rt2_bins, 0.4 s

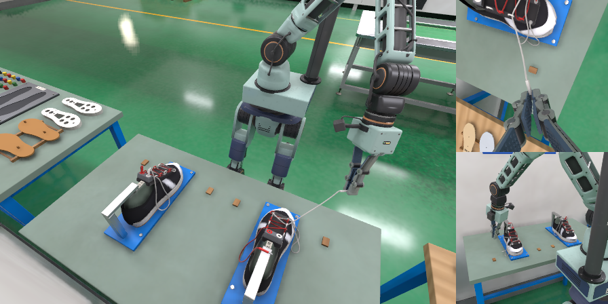R 414 356 208, 31 8 -95, -80 -51 -31, 4. Base. Camera 892 206 698, -64 -30 -71, -44 90 2

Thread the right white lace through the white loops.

0 64 173 177 113 148 200 255 128 128 128
